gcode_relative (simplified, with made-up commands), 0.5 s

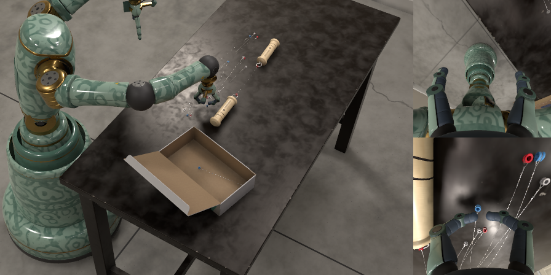R 542 -197 7, -1 0 -100, -93 38 1, 9, tips 0 -10 84, 0 9 84. L 358 -2 208, 0 0 -100, 0 -100 0, 83, tips 0 50 96, 0 -49 97. Camera 150 -1527 1477, 19 62 -76, 97 -25 3

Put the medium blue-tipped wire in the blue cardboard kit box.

T1 G91 G1 X10.6 Y10.3 Z-4.8 A-0.6 B-0.2 C-17.5 S11.7
T2 G91 G1 X0.2 Y0.3 Z-0.1
